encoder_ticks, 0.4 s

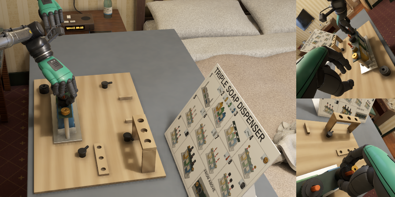R joints 142 16 -117 105 94 -90 126, 498 -48 142, 0 0 -100, 68 -74 0, 25, tips 13 26 124, 24 64 125, 7 69 125, -10 43 56, -22 42 51. L joints 122 83 -95 101 140 -73 -64, 472 282 201, 13 -27 -96, -16 94 -28, 20, tips 15 -29 125, 24 -64 125, 6 -64 126, -10 -40 66, -21 -39 59. Torso joints 172. Base. Camera 482 -1174 902, 20 80 -56, 98 -22 4
3666,2229,717,3245,3117,1019,3487,25,13,26,124,24,64,125,7,69,125,-10,43,56,-22,42,51,3434,2994,968,3199,3642,1213,1321,20,15,-29,125,24,-64,125,6,-64,126,-10,-40,66,-21,-39,59,172,0,0,2048

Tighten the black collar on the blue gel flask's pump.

3666,2230,718,3244,3120,1017,3487,26,14,25,124,24,65,125,7,70,125,-11,42,56,-22,42,51,3435,2995,969,3200,3641,1213,1321,20,15,-29,125,24,-64,125,6,-64,126,-10,-40,66,-22,-39,59,172,0,0,2048
